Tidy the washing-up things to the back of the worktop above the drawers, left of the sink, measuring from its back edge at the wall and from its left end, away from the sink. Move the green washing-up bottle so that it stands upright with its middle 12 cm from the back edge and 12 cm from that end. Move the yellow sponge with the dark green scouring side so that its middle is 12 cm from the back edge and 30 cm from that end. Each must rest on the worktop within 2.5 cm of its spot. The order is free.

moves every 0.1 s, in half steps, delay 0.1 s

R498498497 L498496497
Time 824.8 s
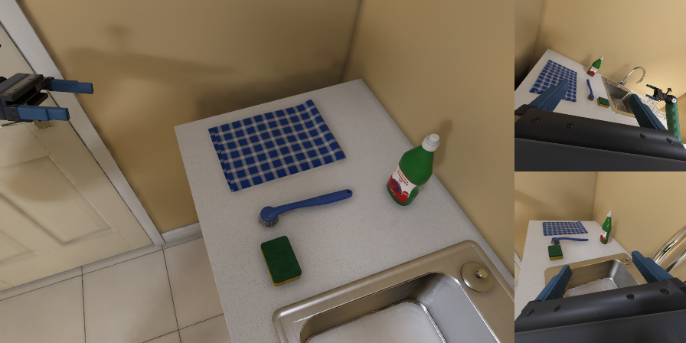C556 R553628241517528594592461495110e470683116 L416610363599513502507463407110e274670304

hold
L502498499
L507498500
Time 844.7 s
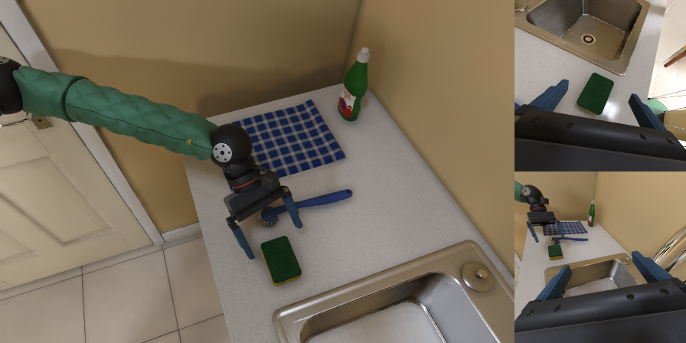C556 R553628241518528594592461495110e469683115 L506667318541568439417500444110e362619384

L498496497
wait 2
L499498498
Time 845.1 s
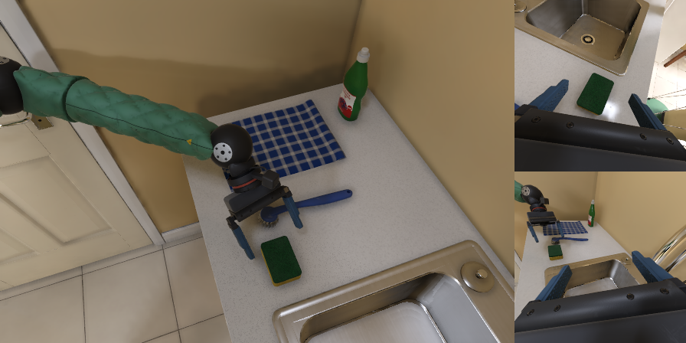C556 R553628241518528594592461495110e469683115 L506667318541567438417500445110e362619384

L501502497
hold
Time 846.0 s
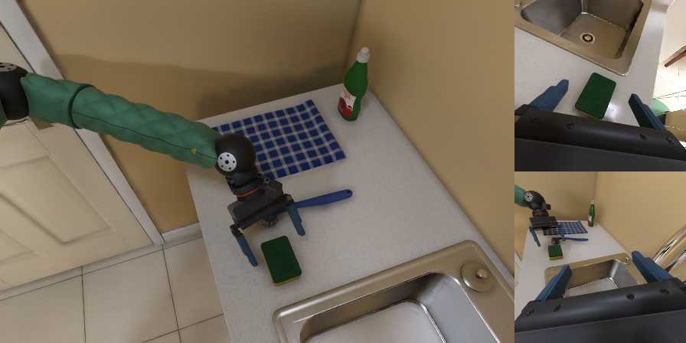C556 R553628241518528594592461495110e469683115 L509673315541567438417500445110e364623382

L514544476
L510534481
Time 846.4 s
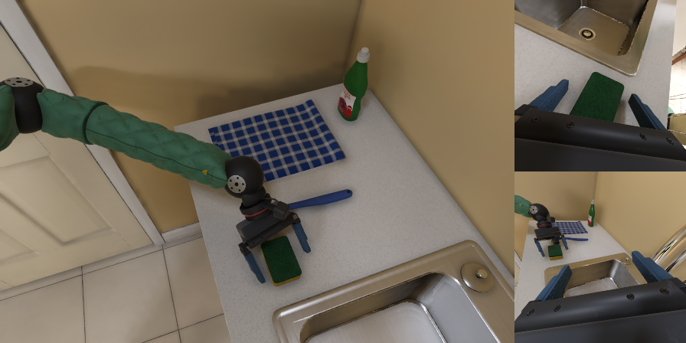C556 R553628241518528594592461495110e469683115 L512684310541567438417500445110e369630379

hold
hold
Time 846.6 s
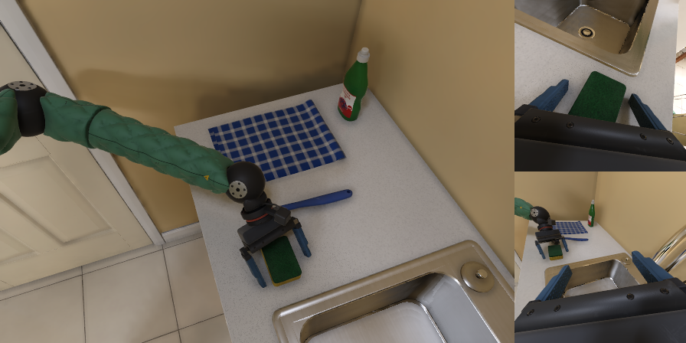C556 R553628241518528594592461495110e469683115 L512686309541567438417500445110e369631378

L501496497500500500460
L501496497500500500460
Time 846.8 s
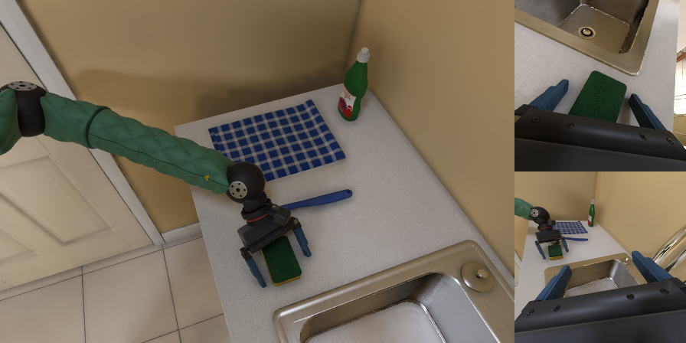C556 R553628241518528594592461495110e469683115 L512686309541567438417500445110e369631378

L498496497500500500460
hold
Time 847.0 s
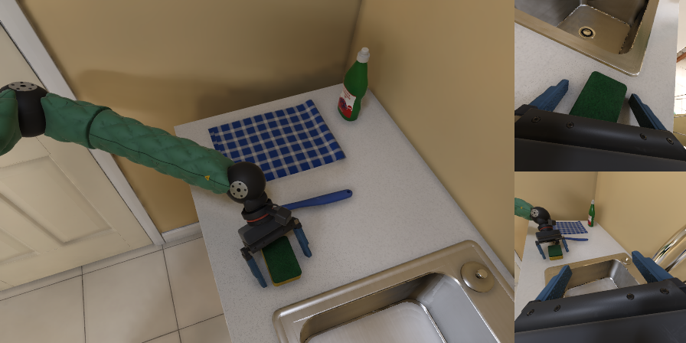C556 R553628241518528594592461495110e469683115 L513686309541567438417500445099e370631378

L499496498500500500460
hold
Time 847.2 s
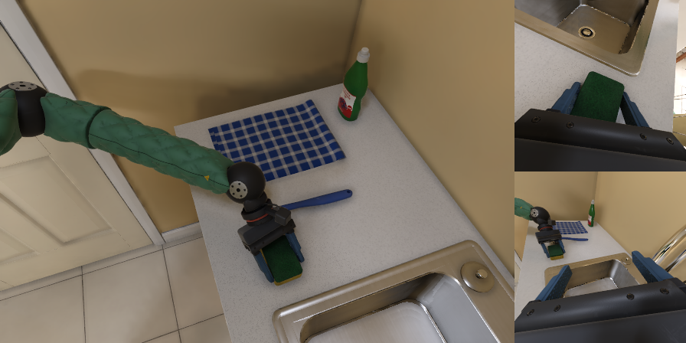C556 R553628241518528594592461495110e469683115 L512686309541567438417500445060e369631378

hold
L498498497
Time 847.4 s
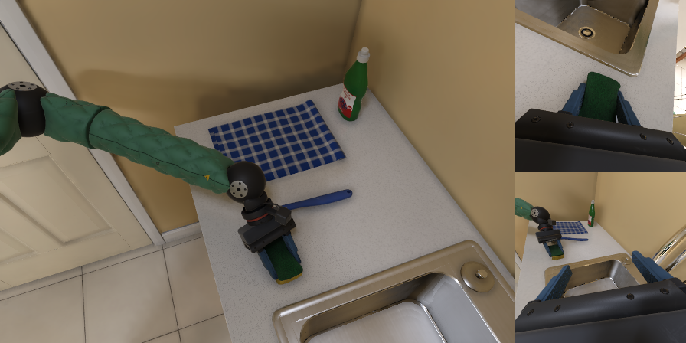C556 R553628241518528594592461495110e469683115 L512686309541567438417500445050e369631378

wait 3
L499482498
L499464498
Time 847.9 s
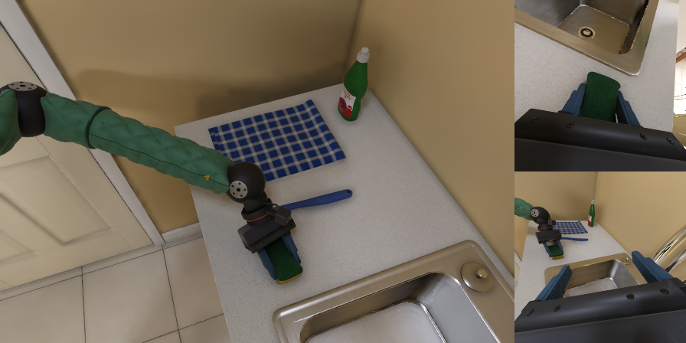C556 R553628241518528594592461495110e469683115 L512686309541567438417500445050e369631378

L499440498
L498428497
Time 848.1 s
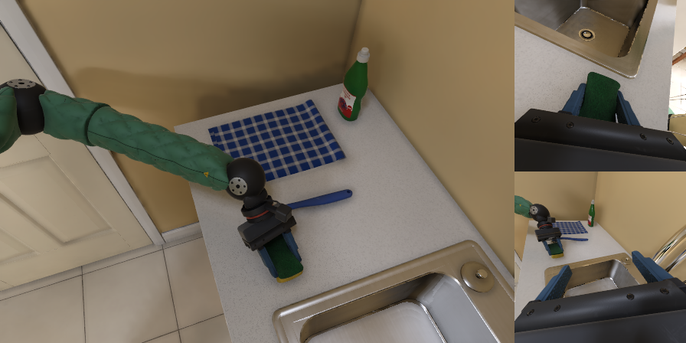C556 R553628241518528594592461495110e469683115 L513682309541567438417500445050e369630379

L498434497
L498452497
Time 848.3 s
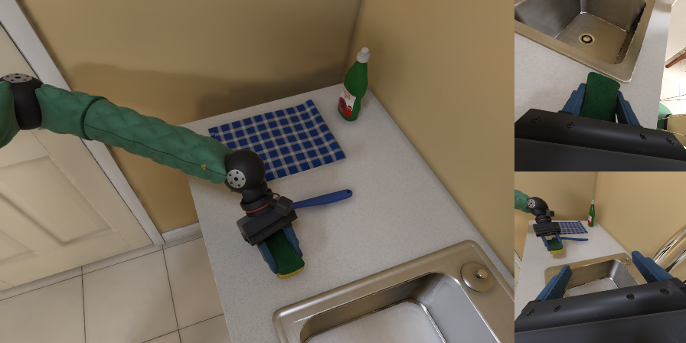C556 R553628241518528594592461495110e469683115 L512675309541567438417500445050e369627380

L498472497
L499488498
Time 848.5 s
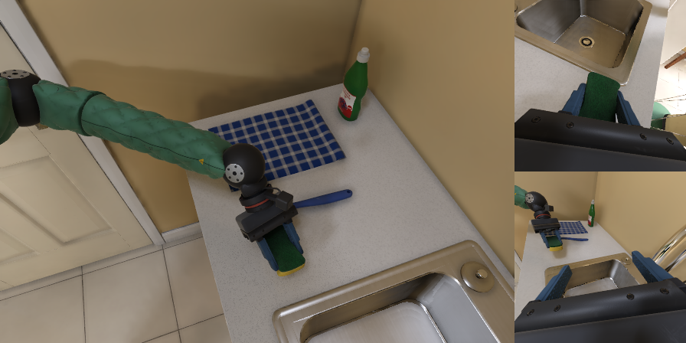C556 R553628241518528594592461495110e469683115 L512670309541567438417500445050e369625381

hold
hold
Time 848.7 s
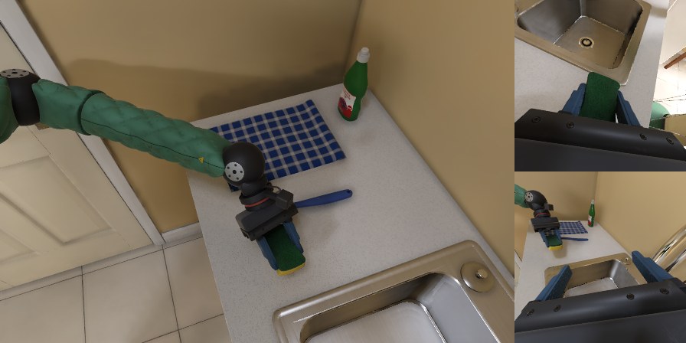C556 R553628241518528594592461495110e469683115 L512670309541567438417500445050e369625381

L514498513500494500500
L532498532500488500500e523502496
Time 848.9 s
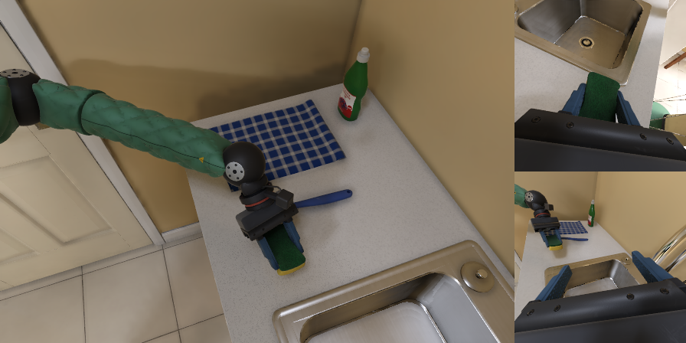C556 R553628241518528594592461495110e469683115 L513670310541567438417500445050e369625381

L554498557500482500500
L568498574502478499500
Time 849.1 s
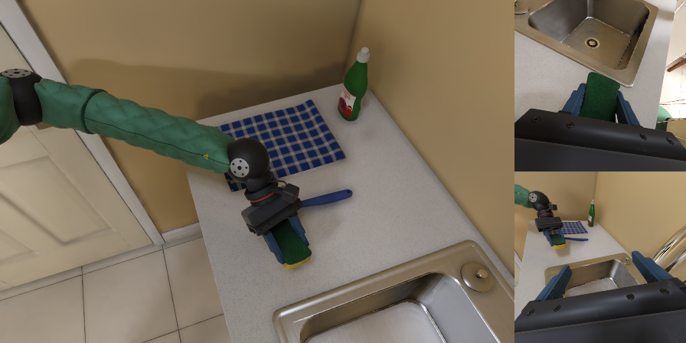C556 R553627241518528594592461495110e469683115 L517670314544567440420500440050e370625381

L576500583502474499500
L579498588500472500500
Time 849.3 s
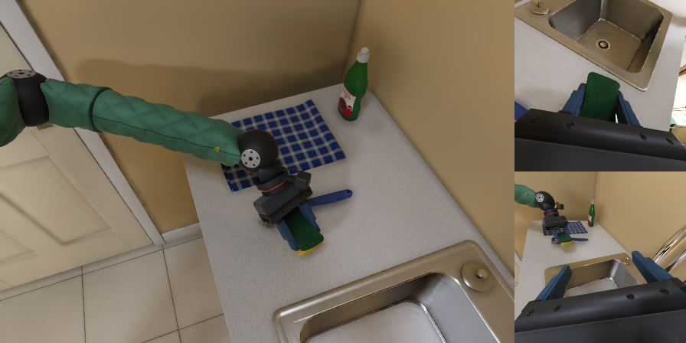C556 R553628241518528594592461495110e469683115 L523671320547567443423500436050e373625380

L579496588500472500500
L578498587502472499500
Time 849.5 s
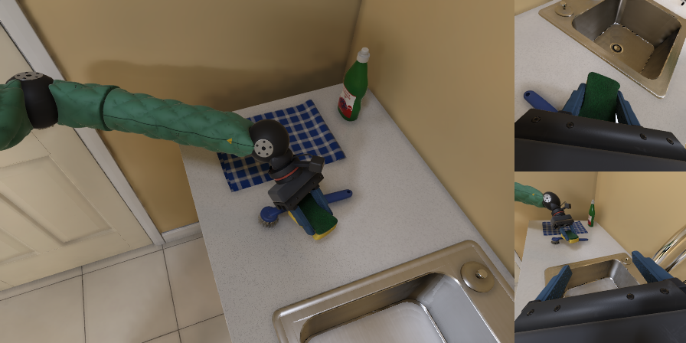C556 R553628241518528594592461495110e469683115 L533671332554567449432499427050e377625379

L577498585502472499500
L578498587502472499500
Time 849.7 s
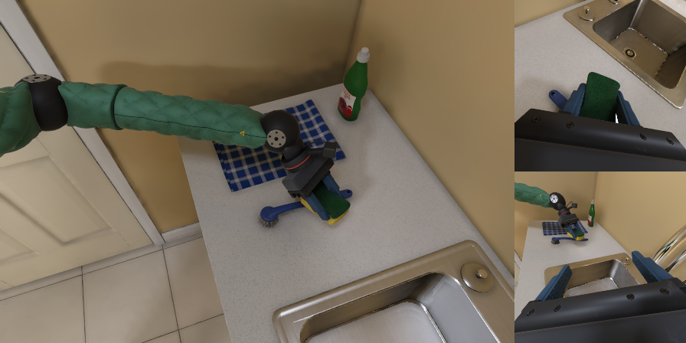C556 R553628241518528594592461495110e469683115 L541671341558567455439499421050e382626378

L579496588502470499500
L576496588502470499500
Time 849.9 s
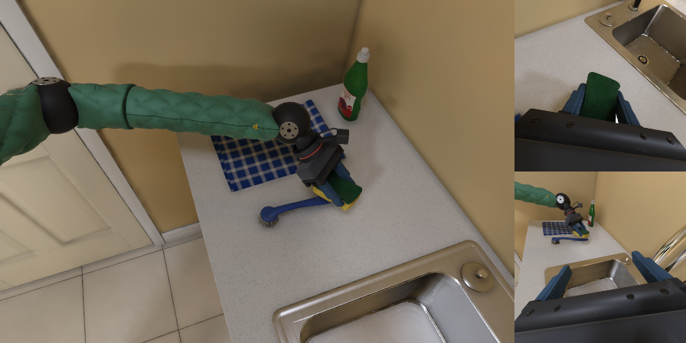C556 R553628241518528594592461495110e469683115 L550671350563567460447499415050e387627377

L579498588502472499500
L577498589502472499500
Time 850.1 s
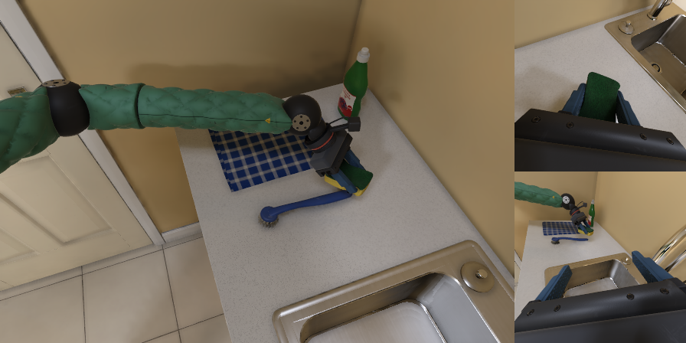C556 R553628241518528594592461495110e469683115 L558672360566567467456499410050e393627375

L577498589502470499500
L575500586502472499500
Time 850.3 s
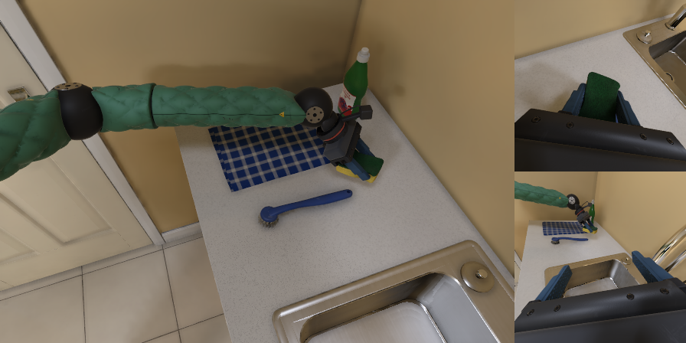C556 R553628241518528594592461495110e469683115 L566672369569567474465499406050e400627373

L571518579502474499500
L563538572501476502500
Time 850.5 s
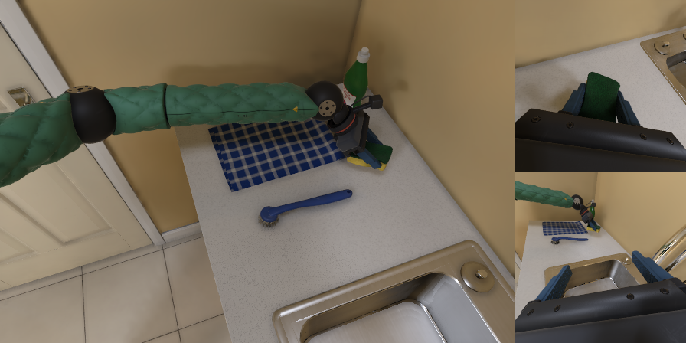C556 R553628241518528594592461495110e469683115 L574673378571567480474499404050e407626370

L539552547503484501500
L520552523502490499500
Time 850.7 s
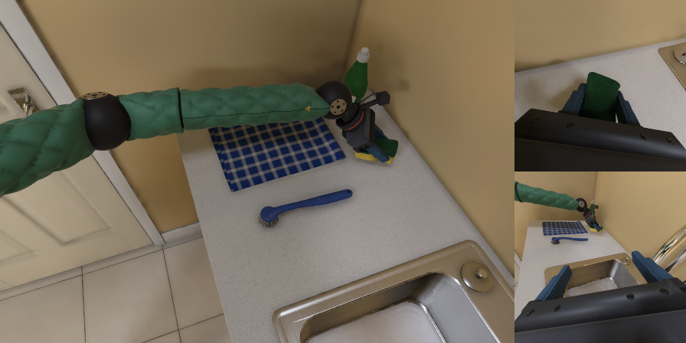C556 R553628241518528594592461495110e469683115 L581678385572568485481499402050e415627366

L504542507
R496496498 L498524501
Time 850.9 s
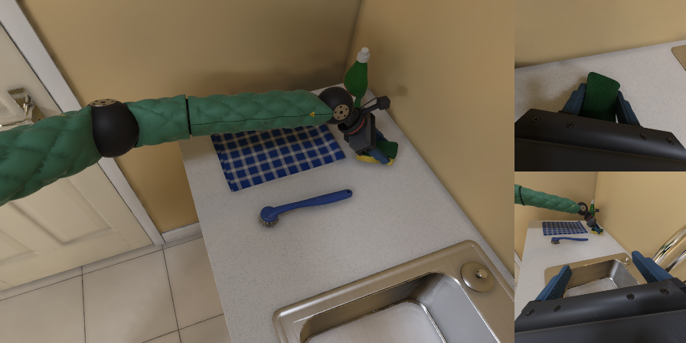C556 R553628241518528594592461495110e469683115 L582684387573567487483499401050e419628362

L497510499
L498502497
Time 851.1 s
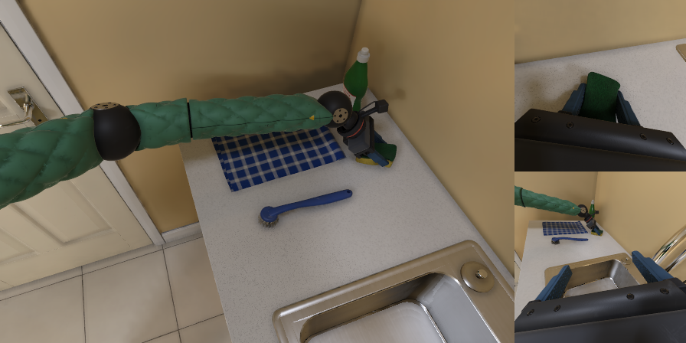C556 R553628241518528594592461495110e469683115 L582686388573567488484500401050e420630361

hold
hold
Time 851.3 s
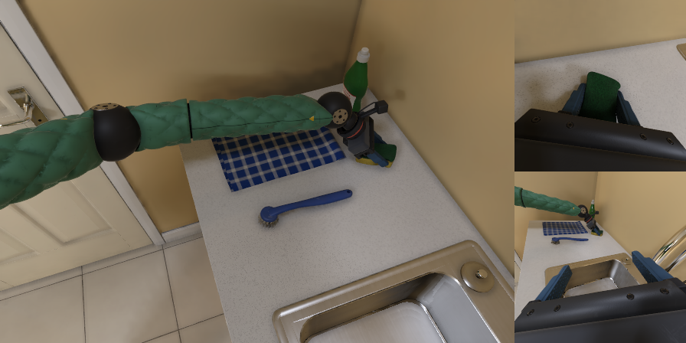C556 R553628241518528594592461495110e469683115 L582686387573567488484500401050e420630361

L498498497500500500540
L498498497500500500540
L498498497500500500540
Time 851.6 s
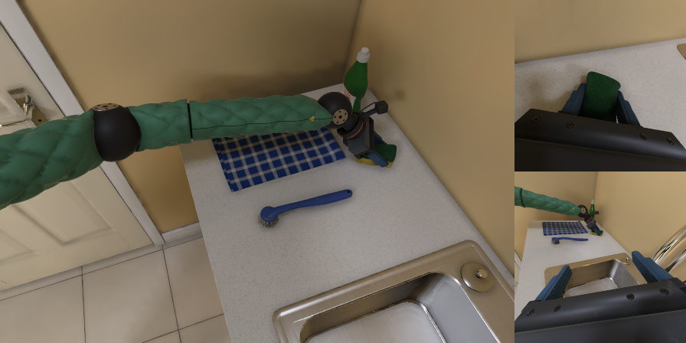C556 R553628241518528594592461495110e469683115 L582687387573567488484500401050e420630361

L498496497501500502540
L498494497500500500529
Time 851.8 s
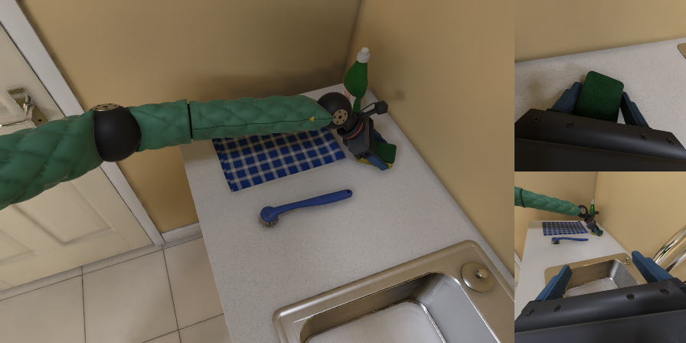C556 R553628241518528594592461495110e469683115 L582687387573567488484500401081e420630361

L498492497
L496492498
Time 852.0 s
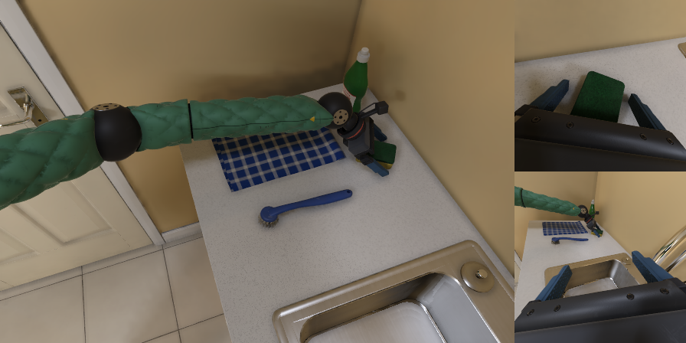C556 R553628241518528594592461495110e469683115 L582687387573567488484500401110e420630361

L494476497
L486458499
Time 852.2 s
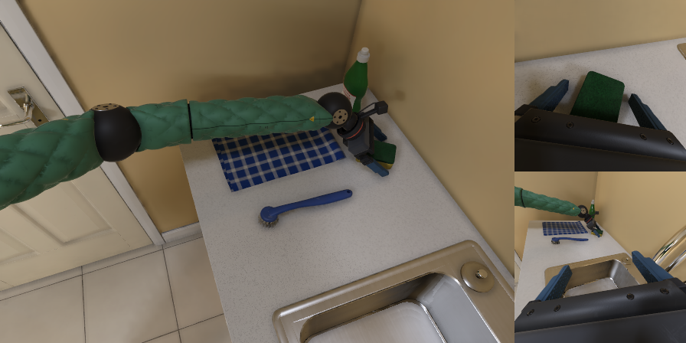C556 R553628241518528594592461495110e469683115 L582687387573567487484499401110e420630361

L471436503
L455422505
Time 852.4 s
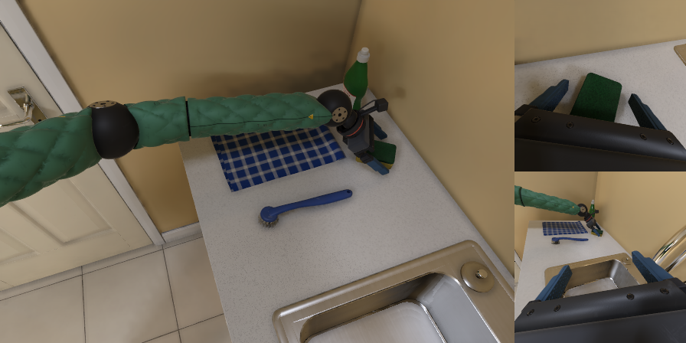C556 R553628241518528594592461495110e469683115 L581683387573567488484500401110e418629363

L441420506
L433426509
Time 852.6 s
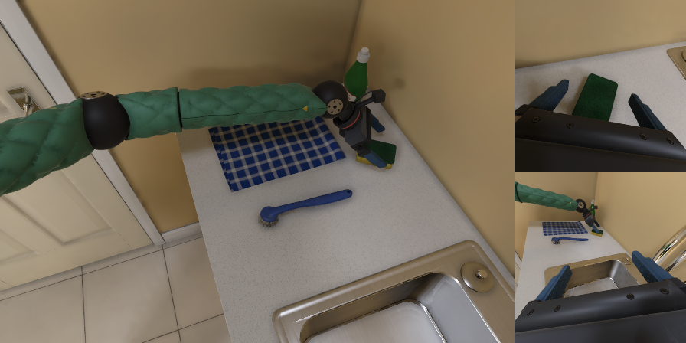C556 R553628241517528594592461495110e469683115 L577676388573567488484500401110e412626367

L441444506500500500500
L458464503
